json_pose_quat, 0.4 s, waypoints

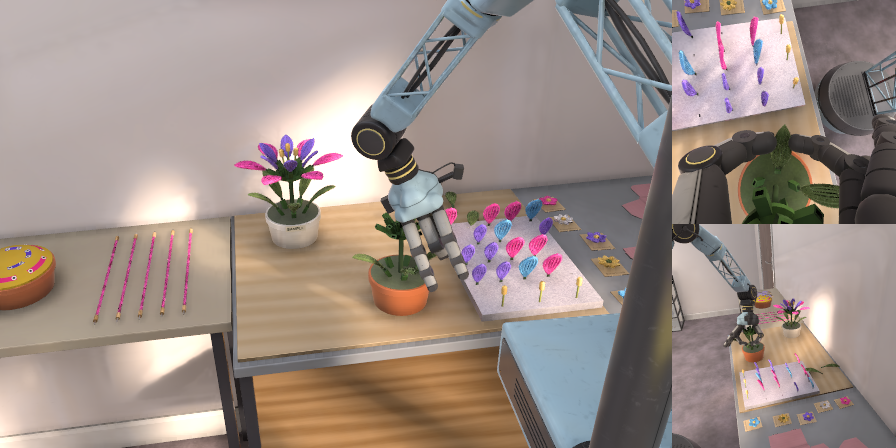R 651 179 146, -10 -46 -88, -98 19 2, 14, tips 0 -21 158, 30 116 164, 0 16 160, -30 115 164. Camera -433 467 864, 86 -6 -51, -9 -100 -3
{"arm": {"position": [0.651, 0.179, 0.146], "rotation": [0.193, 0.619, -0.747, 0.149], "gripper": 0.014, "thumb": [0.000, -0.021, 0.158], "index": [0.030, 0.116, 0.164], "middle": [0.000, 0.016, 0.160], "ring": [-0.030, 0.115, 0.164]}}

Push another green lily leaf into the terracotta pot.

{"arm": {"position": [0.652, 0.182, 0.143], "rotation": [0.184, 0.620, -0.749, 0.141], "gripper": 0.000, "thumb": [0.000, -0.020, 0.157], "index": [0.030, 0.115, 0.164], "middle": [0.000, 0.014, 0.159]}}
